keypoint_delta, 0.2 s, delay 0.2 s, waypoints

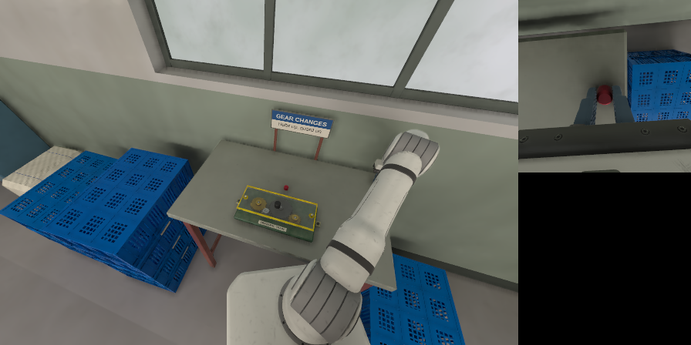R 595 735 607, 0 100 0, 95 0 -32, 21. Base. Camera 753, 0 74 67, 100 0 0

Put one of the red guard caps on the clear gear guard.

R485448492520500495481500508 B500500500
